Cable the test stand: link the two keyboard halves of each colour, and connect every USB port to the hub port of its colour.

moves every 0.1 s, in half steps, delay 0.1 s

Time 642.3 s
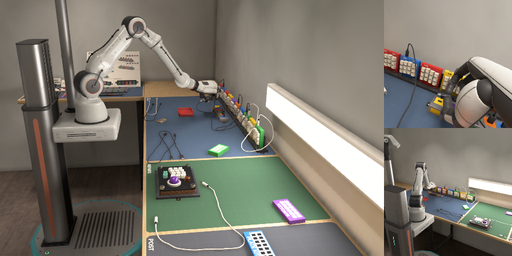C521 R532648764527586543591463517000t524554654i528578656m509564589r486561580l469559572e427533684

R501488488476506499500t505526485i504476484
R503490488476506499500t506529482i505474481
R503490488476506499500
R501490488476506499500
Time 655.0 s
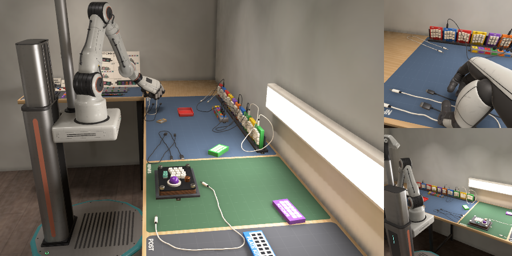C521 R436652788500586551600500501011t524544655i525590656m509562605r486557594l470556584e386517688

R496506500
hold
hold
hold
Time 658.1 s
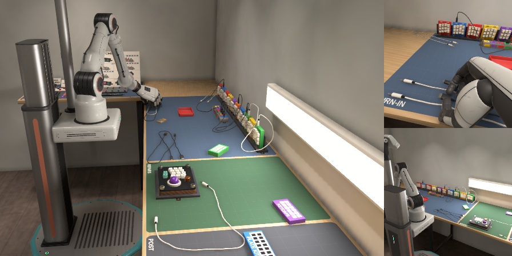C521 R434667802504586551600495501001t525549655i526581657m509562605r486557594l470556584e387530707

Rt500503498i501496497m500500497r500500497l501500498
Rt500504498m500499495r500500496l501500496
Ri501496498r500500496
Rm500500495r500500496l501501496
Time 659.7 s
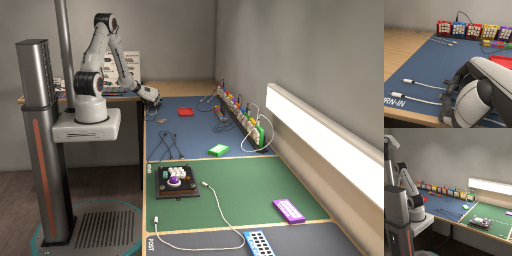C521 R434668802504586552600495501001t525549654i526581657m509562594r485559584l469558576e387530707

R500498500t500505499i501495498l501500500
R500488498t500507498i501492497m500501499r500501499l501501499
R500478498i501492496m500501497r500501497l501501498
R500468500t500508497m500501497r500501497l500501497
R504460500m500501497r500501497
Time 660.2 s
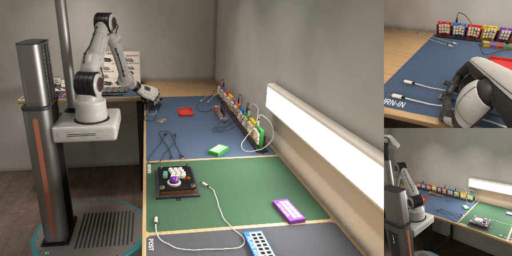C521 R434665802504586551600495501001t525549655i526580657m509563593r486560582l469558575e387529706

R512452501
R528438501502498496500
R545426505501498494500
R561426507501498490500
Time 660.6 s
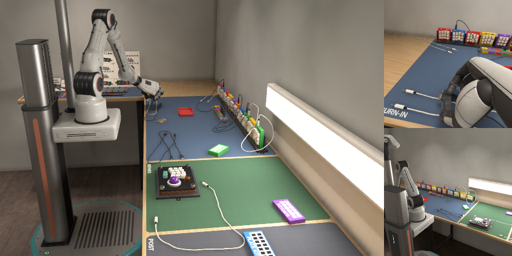C521 R437655802505585552600494501002t524549655i526580657m509564590r486560580l469559573e386524700

R576432509501496488500
R586440508502494486500
R592444509504496483500
R594452509504496481500
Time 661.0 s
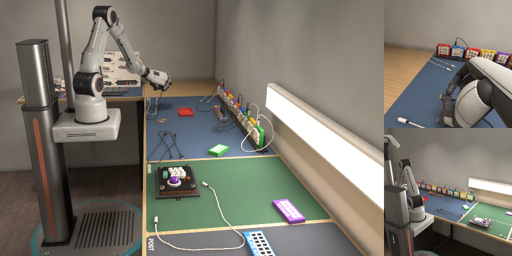C521 R453640805510584553599485505002t524549655i526580657m509564590r486560580l469559573e390521694

R596458510502496482500
R598460512504496481500
R598462512504496481500
R598466510504496481500
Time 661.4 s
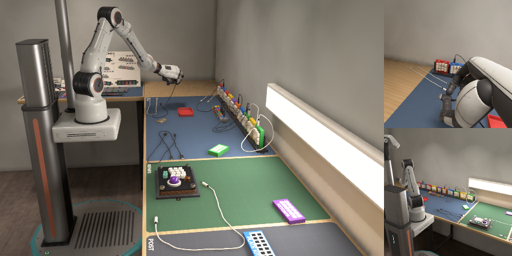C521 R475631807519582554596473508002t524549655i526580657m509564590r486560580l469559573e397522694

R592468509504496483500
R578476509504496485500
R557482505503498490500
R531490502
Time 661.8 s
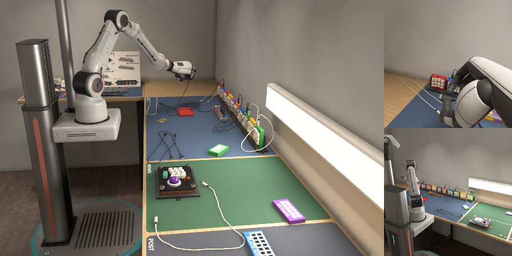C521 R495624810526579556592462512002t524549655i526580657m509564590r486560580l469559573e405526695

hold
R498498498502500498500
hold
hold
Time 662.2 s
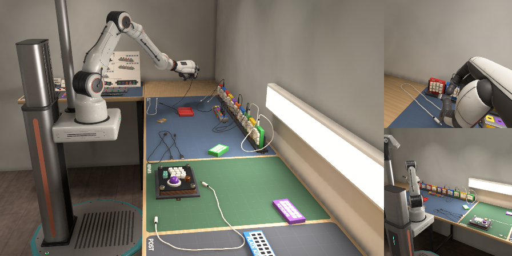C521 R499623810527578556591460512002t524549655i526580657m509564590r486560580l469559573e407527696

hold
hold
R496498498
hold
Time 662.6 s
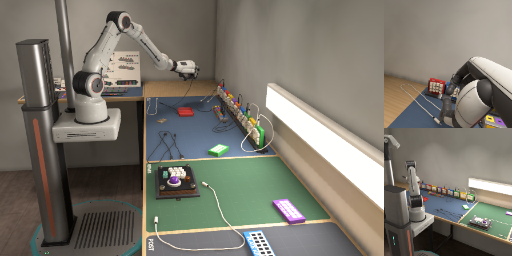C521 R499623810528578557591459511002t524549655i526580657m509564590r486560580l469559573e407527696

hold
R498496498
hold
hold
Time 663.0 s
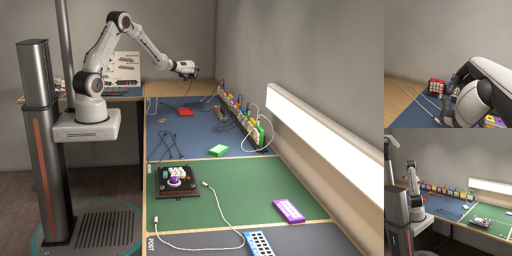C521 R499623810528578557591459511002t524549655i526580657m509564590r486560580l469559573e406527696

B500503500
B500515500
B499531500
B498543500
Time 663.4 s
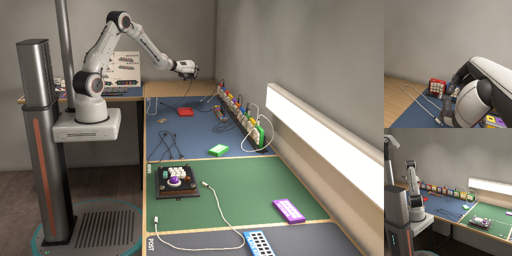C521 R499623812528577557591459511002t524549655i526580657m509564590r486560580l469559573e406527698

B498548500
B499544500
B499532500
B500515500
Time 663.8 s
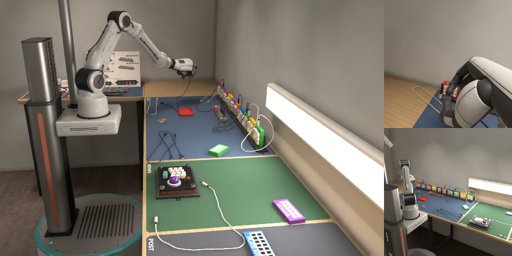C521 R495623832528578556591459512002t524549655i526580657m509564590r486560580l469559573e403527717

hold
hold
hold
hold
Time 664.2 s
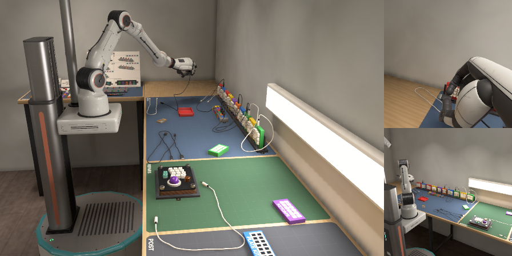C521 R495623835528578557591459511002t524549655i526580657m509564590r486560580l469559573e402527720

hold
hold
hold
R506500481
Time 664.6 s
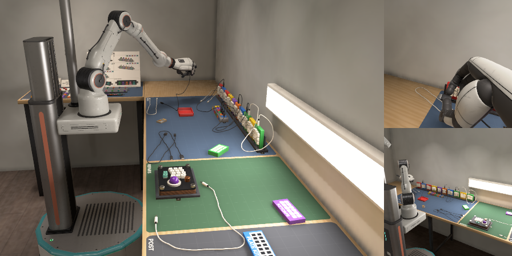C521 R495623836528578557591459511002t524549655i526580657m509564590r486560580l469559573e403527721

R514504462
R523508443
R529510428
R534512417
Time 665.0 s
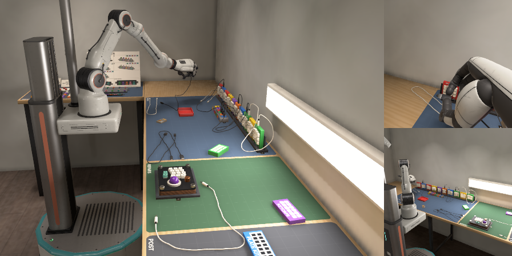C521 R498624829528578557591459511002t524549655i526580657m509564590r486560580l469559573e404526718

R537516409
R539518407
R539520409
R540522413
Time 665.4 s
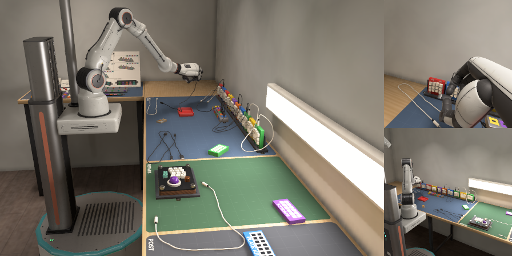C521 R506628810528578557591459511002t524549655i526580657m509564590r486560580l469559573e407523710

R541524410
R542528412
R544532414t502508496m500500499r500501499
R544540418
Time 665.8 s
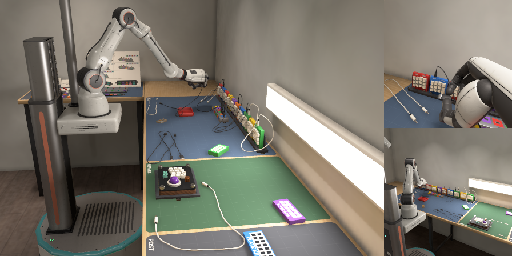C521 R516634791527578557591460512002t524549655i526580657m509564590r486560580l469559573e413523704

R543544424
R544552432
R542556445
R532552462
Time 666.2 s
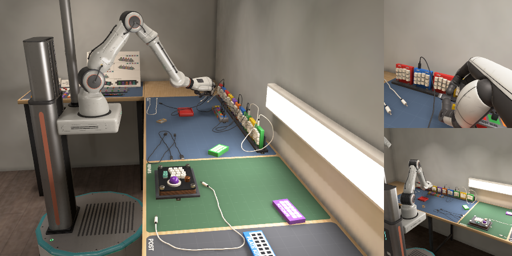C521 R525644774527578557591460512002t525549655i526580657m509564589r486561579l469559573e423528700

R523542477
R514532486
R511524493
R505512495
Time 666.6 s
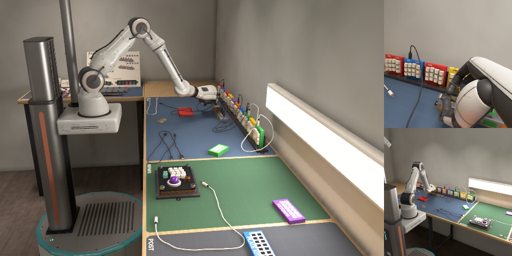C521 R531655768527578557591460512002t525549655i526580657m509564589r486561579l469559573e431535700

hold
hold
hold
R504502502500498514500
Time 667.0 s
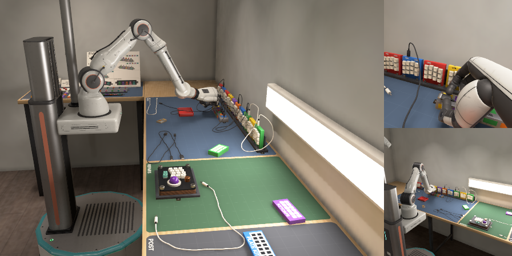C521 R532657768527578557591460511002t525549655i526580657m509564589r486561579l469559573e432537700

R510504503497498529500t500507497i501494498
R512504501496500533500t500506497i501495498
R508502501496500531500
R508502499495498527500t501505498i501496498m500500501r499500500
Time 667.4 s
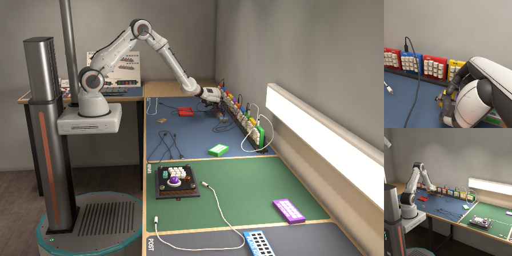C521 R533659769511582555597479512002t525549655i526580658m509564589r486561579l469559573e432536699

R506502497496498521500t500505498m500499502r499500501l501500501
R506502497496500517500i501495497r500499502
R504502500498500514500m500499502l501499502
R504502500498500514500m500500502
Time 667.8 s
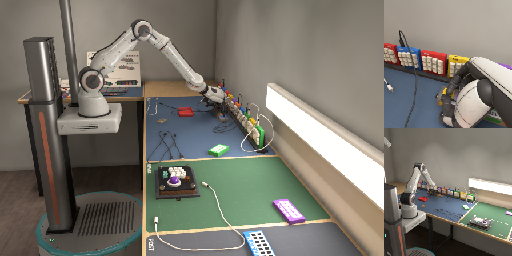C521 R535659769498585553599494513001t525549655i526580657m509563591r486560581l469559574e434537698

R502506498497500510500r500500501
R502508498i500496498
R498510498m500500501r500500501l501500501
R498510498
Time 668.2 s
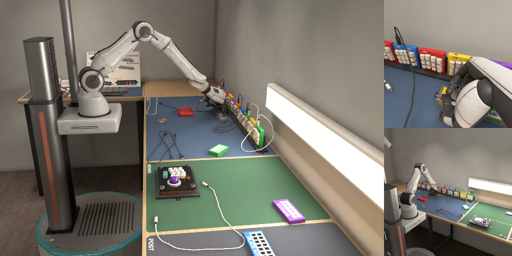C521 R535661769493585552599500513001t525549655i526580657m509563592r486560582l469558575e435539698

R496510498
R496510498
hold
hold
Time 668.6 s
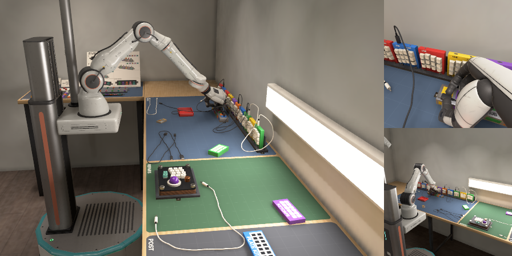C521 R536661768494586551599500513001t525549655i526580657m509563593r486560583l469558575e435539699

R496500500i501495498m500500501r500499501
R494492501504498500500t500507498i501493497m500500499r500500499l500500499
R492490501505498493500t500508497i501492496m500500498r499501498l500501498
R492492499505500487500m500501497r499501497
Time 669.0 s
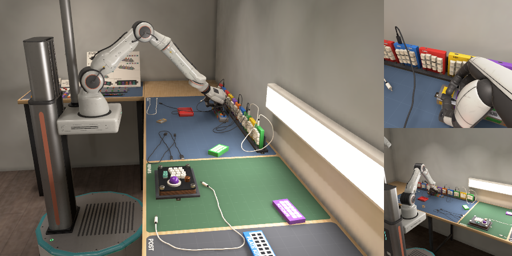C521 R535661769494585552599499514001t525549655i526580657m509563593r486560583l469558575e435539698

R492494497504500485500l500501498
R492494497504500483500m500501498r500501498
R492494497504500479500
R490496497503500477500
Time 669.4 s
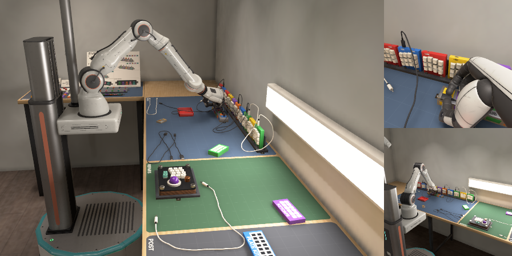C521 R534660769504584554598487514001t524549655i526580657m509564590r485561580l468559573e434537698

R489498495505502475500
R487498495505502473500
R488498497505500471500
R490496497505500475500
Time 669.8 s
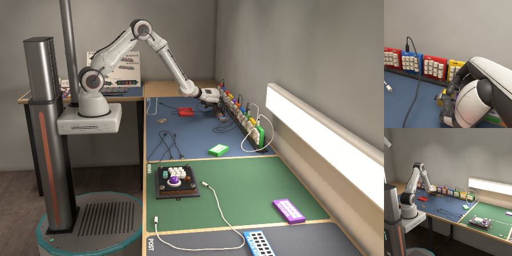C521 R533659768520580556594468513001t524549655i526580657m509564589r486561580l468559573e433537699

R492498499502500486500
R496498500
hold
hold
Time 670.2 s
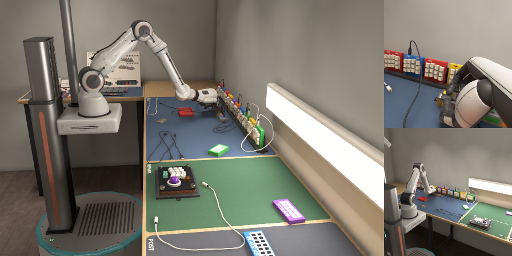C521 R532659769528578557590459512001t524549655i526580657m509564589r486561580l468559573e433538701

R498502498
R498508500500500502500t500507497i501493497
R498514500t500506497i501494497
R498514500t501505498
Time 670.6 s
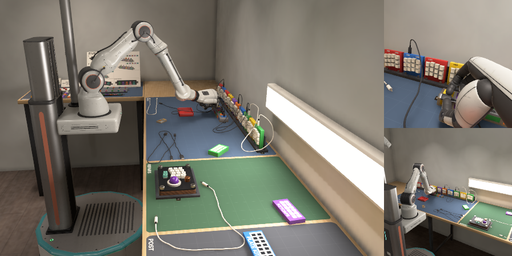C521 R532660769527578557591460512001t524549655i526580657m509564589r486561580l468559573e434539701

R498512498i501495497
R498510498i501495498m500499501r500500501l501500501
R502508498m500499502r500499501
R506506499r500499502l501499501
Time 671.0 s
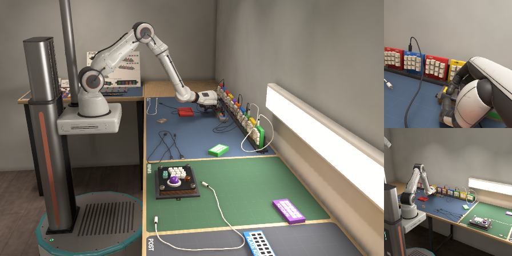C521 R532662769527578557591459512001t525549655i526579656m509564590r486561580l469559573e435540702

R508504499i500497500m500500502l501499501
R510504499i500499501l501499501
R512504499506498501500m500500502r500500501l501500501
R512504499512494503500
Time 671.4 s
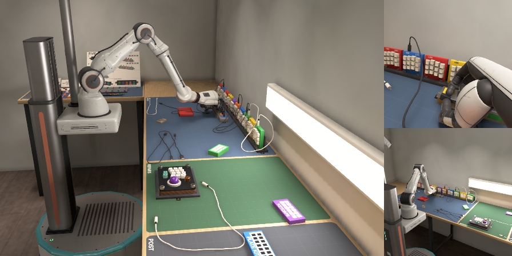C521 R534662769527577557591460513001t525547656i527575654m509563592r486560582l469558574e436541702

R512504499516494502500i499502503l501500501
R510502499514494502500
R502502498510496501500t500508497i500501502r500500501
R496498497
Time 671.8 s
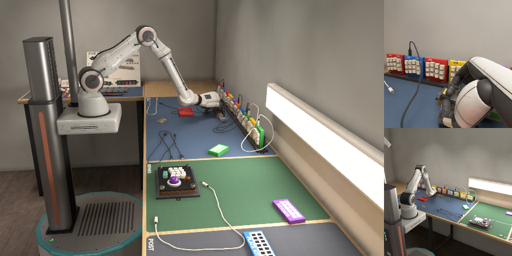C521 R534662769523572566591460513001t525546656i527575654m509563593r486560583l470558575e439544700

R492494497
R492488499t500506498m500499501
R496486500t500504498i500498499
R498492498t500503499i500498499r500499500l500500501
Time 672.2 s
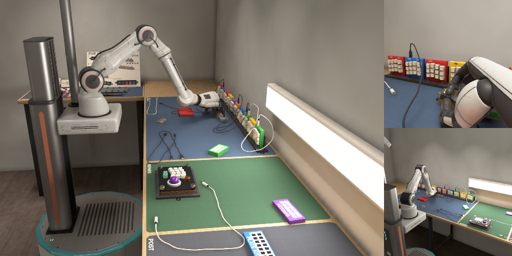C521 R533661769523571567591459512000t525549655i527577656m509563594r486560583l470558576e439543699

Rm500500501r500499501
Rt500504499i500498499
R498498498t500505498i500496498m500500501l501499501
R496492498t501510496i501491496
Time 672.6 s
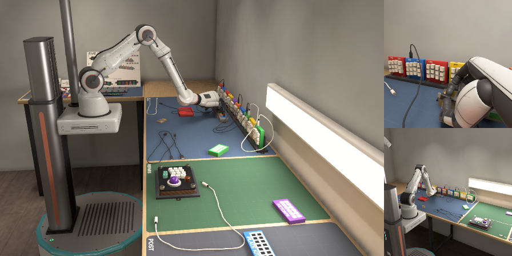C521 R533660769523571567591459512000t524550655i527577656m510562595r486559584l469558576e438543699

R494484499t502516493i503485492m500500499r499500499l501500499
R494480499t503519491i503484490m500501497r499501497l500501498
R494482499t504520490i504484490m500501496l500501497
R496490498i503483490r500501497l500501497
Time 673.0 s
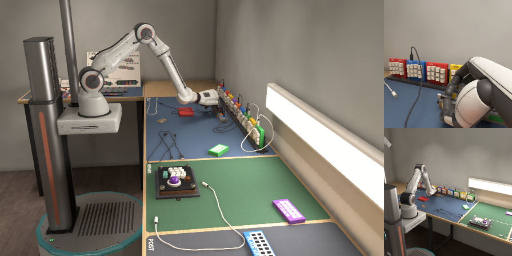C521 R532658769523571567591459512000t524551655i528575655m510563593r485559583l469558575e437541699

Rm500501498r500502497l500501498
hold
hold
R495476495496500500500t505528485i505476484
R495458493492502501500t506530482i506474481m500500499
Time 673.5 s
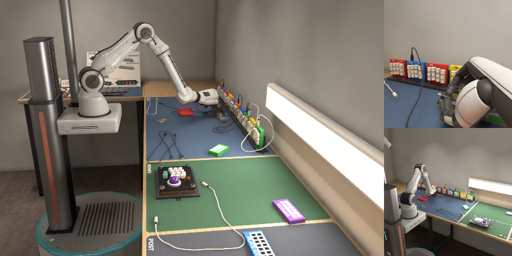C521 R532657769523571567591459512000t524551655i527575655m510564590r486561580l469559573e436540698

R495454493482504498500t506532482i506473480
R497466490469508498500
R501470490464510498500l501500499
R501476490464508498500
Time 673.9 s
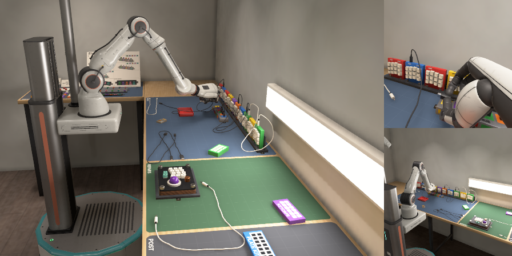C521 R531650767525579556591460515000t524551656i527575655m510564589r486561580l469559573e428532697

R501480490466508498500
R501484490468508498500
R501488492472508499500
R501490494474506499500
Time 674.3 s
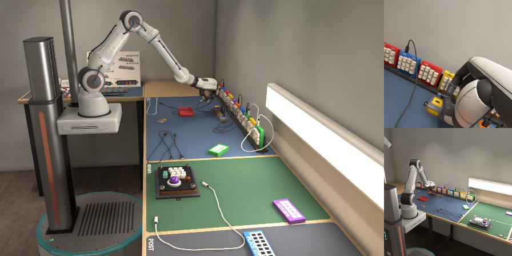C521 R532646764529590532591464519000t524552656i527575656m510564589r486561579l469559572e421526699

R501490494476506499500
R501492492476506499500
R503494492475506497500
R503494492473506497500
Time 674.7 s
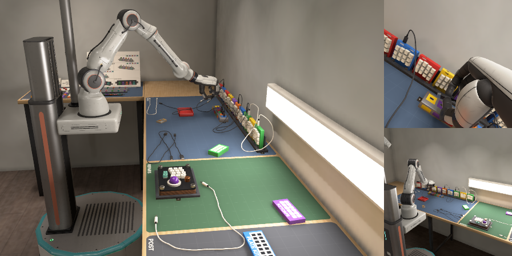C521 R533645762530594515592467521000t524552656i527575656m510564589r486561579l469559572e418525701

R503496490472506499500
R503494490469506498500
R503496488466508498500
R503496490464510498500
